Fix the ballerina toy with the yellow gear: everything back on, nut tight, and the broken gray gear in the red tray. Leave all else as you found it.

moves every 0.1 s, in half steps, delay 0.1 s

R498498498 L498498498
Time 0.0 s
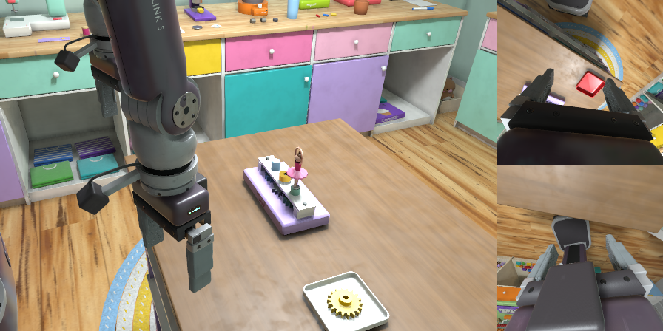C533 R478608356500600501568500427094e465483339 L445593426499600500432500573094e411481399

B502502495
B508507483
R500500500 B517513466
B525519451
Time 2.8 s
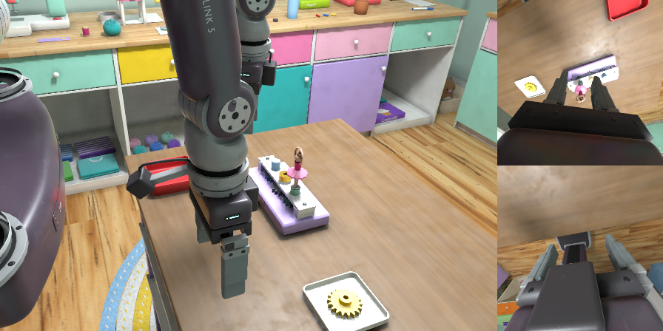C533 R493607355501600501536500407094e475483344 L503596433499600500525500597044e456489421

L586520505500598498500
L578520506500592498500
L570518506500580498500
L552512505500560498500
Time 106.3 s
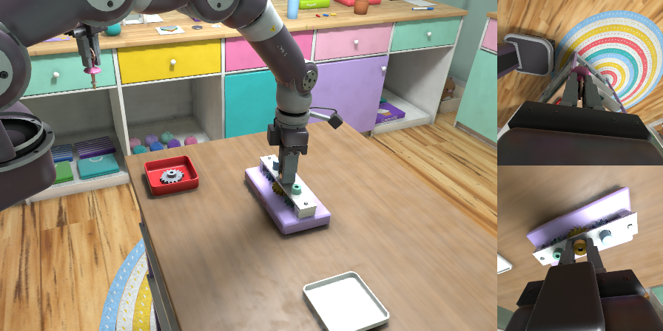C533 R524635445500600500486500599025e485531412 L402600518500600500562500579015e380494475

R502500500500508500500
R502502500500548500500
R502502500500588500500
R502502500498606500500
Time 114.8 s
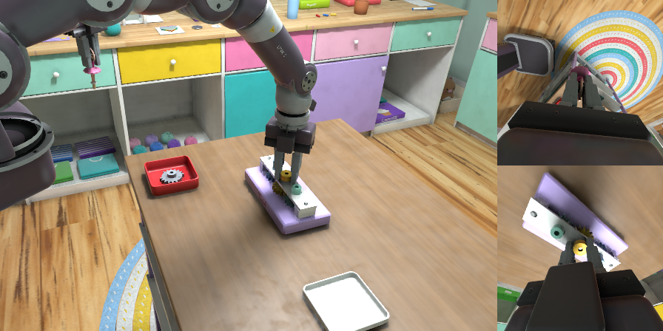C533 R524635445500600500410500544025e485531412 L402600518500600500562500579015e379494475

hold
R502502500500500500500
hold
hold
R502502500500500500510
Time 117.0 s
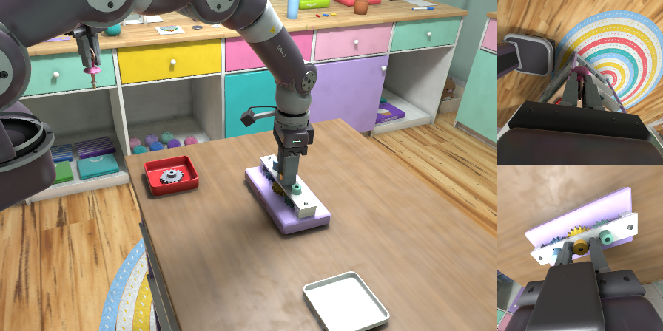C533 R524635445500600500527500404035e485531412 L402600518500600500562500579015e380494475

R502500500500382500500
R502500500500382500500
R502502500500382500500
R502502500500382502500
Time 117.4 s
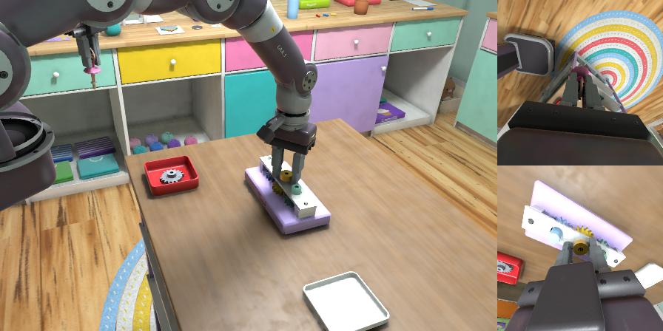C533 R524635445500600500592500461035e485531412 L402600518500600500562500579015e380494475

R502502500500384502500
R502502500502384500500
R502500500502394500500
R502500500500416500500
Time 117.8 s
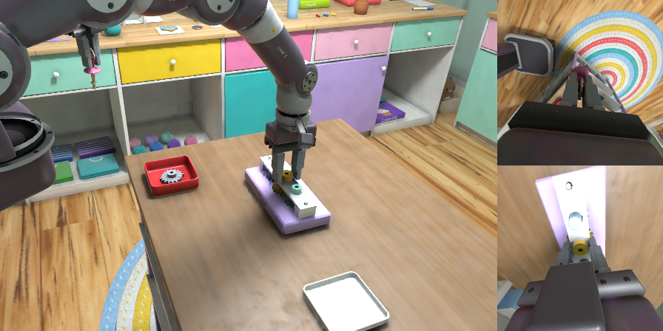C533 R524635445500600500588500547035e485531412 L402600518500600500562500579015e380494475

R502502500500446500465
R502502500500476500500
hold
hold
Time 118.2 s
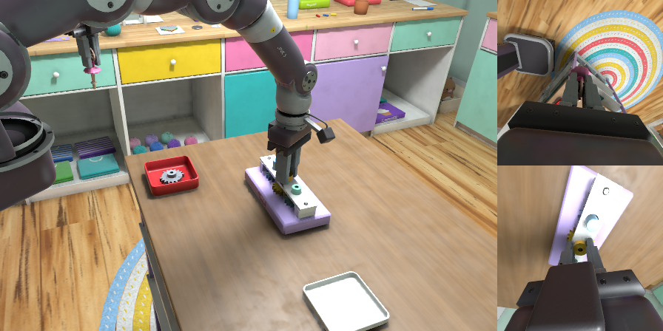C533 R524635445500600500559500580025e485531412 L402600518500600500562500579015e379494475

R502502500500528500500
R502502500500574500500
R502502500500604500500
R502502500500612500500
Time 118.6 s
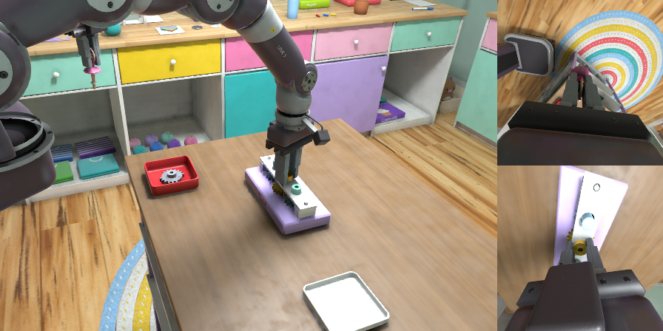C533 R524635445500600500578500563025e485531412 L402600518500600500562500579015e380494475

R502504500498614500500
R502504500498614500500
R502504500498614500500
R502504500498614500500
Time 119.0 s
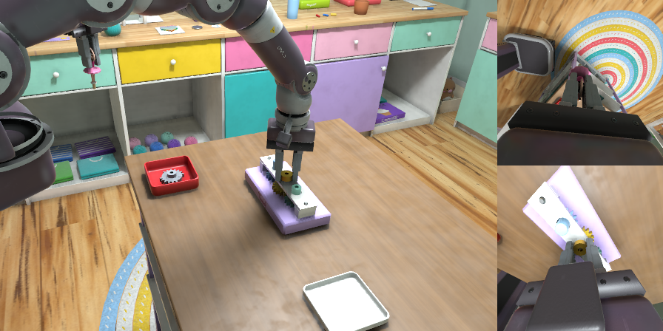C533 R524635445500600500598500481025e485531412 L402600518500600500562500579015e380494475

R502504500498614500500
R502506500498614500500
R502506500498614500500
R502506500498614500500
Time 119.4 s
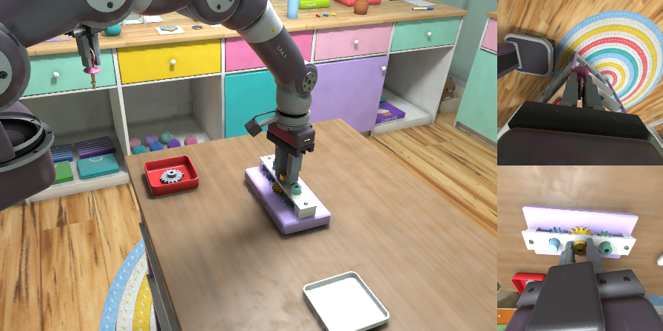C533 R524635445500600501549500413025e485531412 L402600518500600500562500579015e380494475

R502506500498614500500
R502506500498614500500
R502508500498614500500
R502508500498614500500
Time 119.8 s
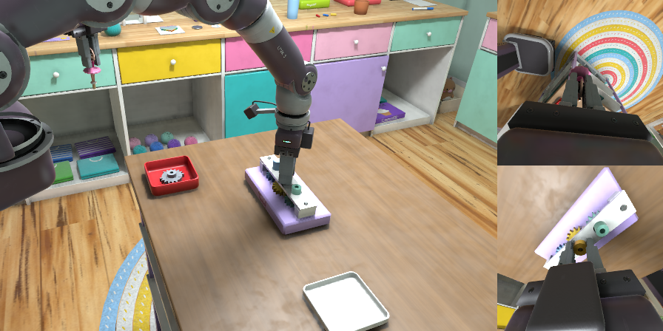C533 R524635445501600501465501406025e485531412 L402600518500600500562500579015e380494475

R502508500498614500500
R502508500498614500500
R502508500498602502500
R502508500498578502500
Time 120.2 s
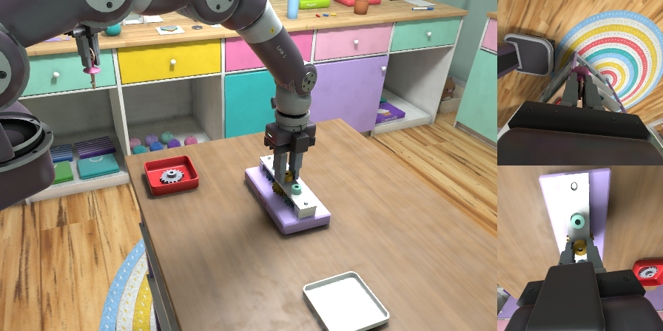C533 R524635445501600500406501465025e485531412 L402600518500600500562500579015e380494475

R502506502498556500500
R502506502498546500500
R502506502500532500500
R502506502500516502500
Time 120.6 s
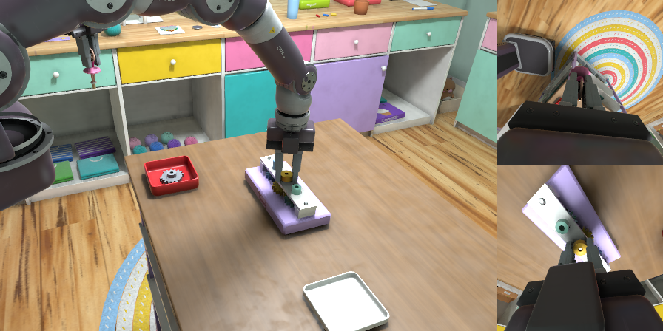C533 R524635445500600500401500512026e485531413 L402600518500600500562500579015e380494475

hold
R502506500
hold
R502506500500502500500
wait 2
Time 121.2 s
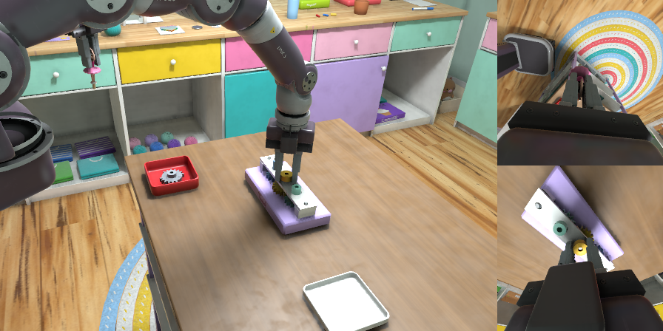C533 R524635445500600500402500518026e485532413 L402600518500600500562500579015e380494475

R502506500500518500500
R502506500500534500500
R502506500500526500500
hold
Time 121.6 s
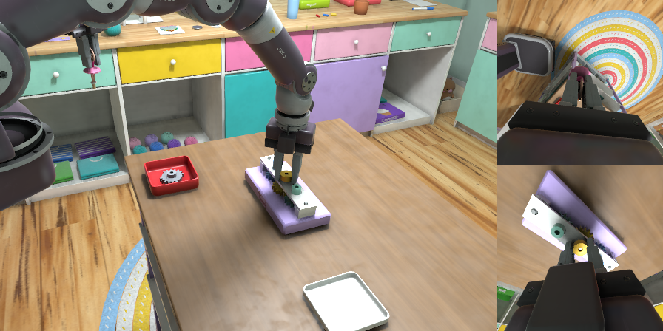C533 R524636445500600500405500532027e485531413 L402600518500600500562500579015e380494475

hold
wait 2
R502506500500502502515
hold
hold
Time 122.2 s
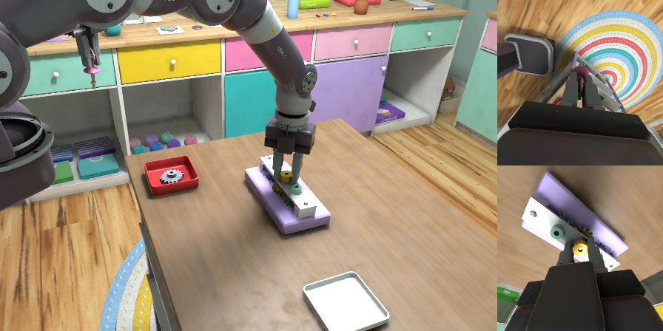C533 R524636445500600500406500533042e485532412 L402600518500600500562500579015e380494475

hold
R502494502
R502478502
R500452498
R493424495
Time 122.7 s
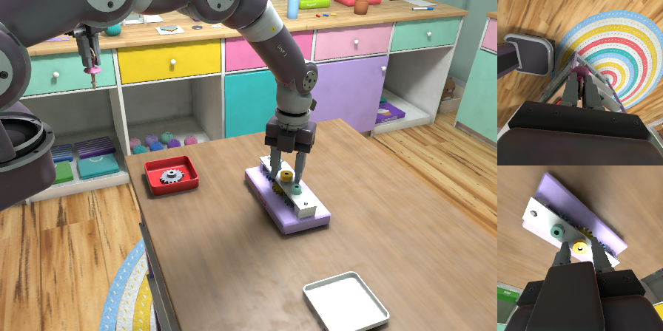C533 R524634446500600500406500534042e485530412 L402600518500600500562500579015e380494475

R478410490500498500500
R456412479
R441416474498496502500
R434422471498496502500
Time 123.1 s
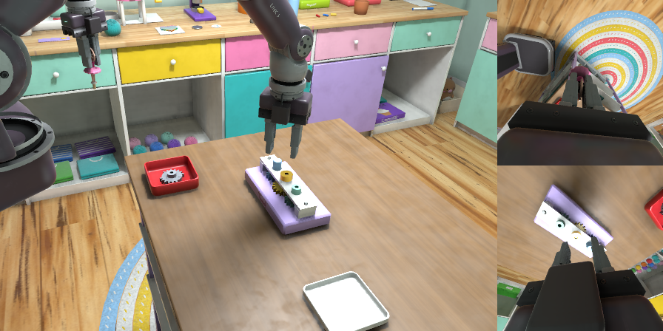C533 R519616443501600501406500533042e479512409 L402600518500600500562500579015e380494475

R443438476498496502500
R462460482
R480480489
R493494495
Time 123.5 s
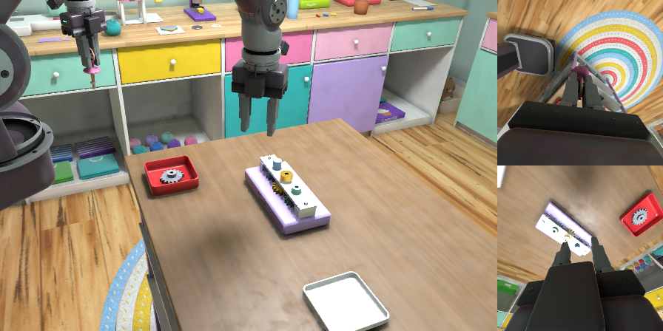C533 R506601438501600501405501531042e469495404 L402600518500600500562500579015e380494475

R500500500
hold
hold
B500499496
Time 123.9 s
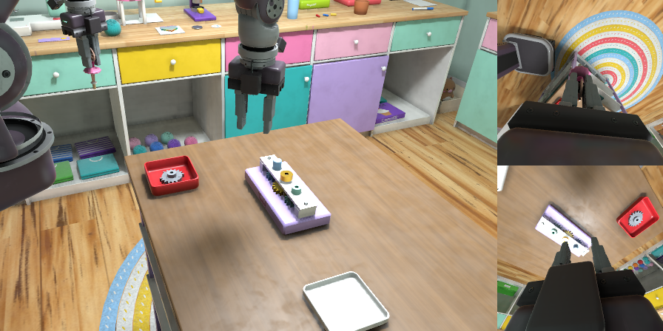C533 R506601438500600500405500531042e469495404 L402600518500600500562500579015e380494475

B501494484
B502488467
B502482452
B502478442
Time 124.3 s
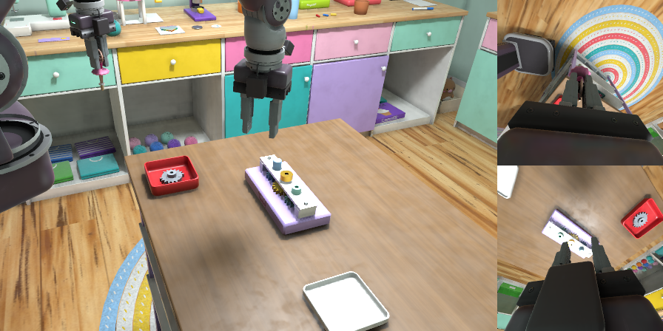C533 R510600431500600500406500535042e473495398 L411600516500600500566500575015e387494473

B502476436
B502476435
B502477439
B502481449
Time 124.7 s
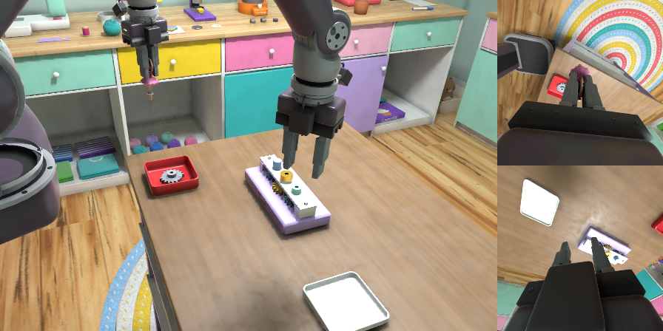C533 R529601395499600500416499554042e484495369 L449600499499600500580501560015e417494462

B501486462
B501492478
B502494488
B506487481
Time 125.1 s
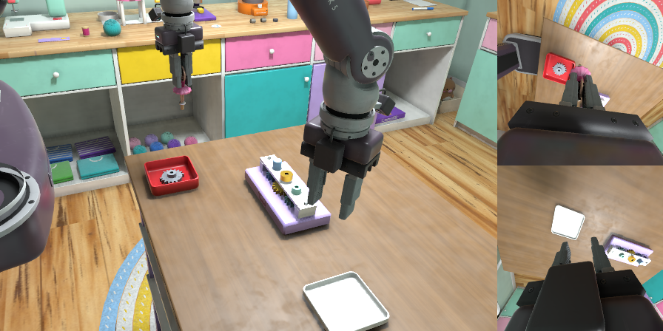C533 R533601377500600501421499562042e486495359 L464599488500600500585500552015e427494457

B510474465
B513465453
B514464451
B512471460
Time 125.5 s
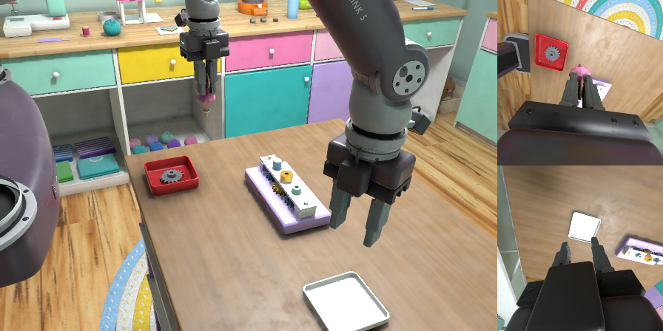C533 R541600358500600500428500569042e493495344 L482599475500600500590500544015e444494447

B506484477
hold
hold
hold
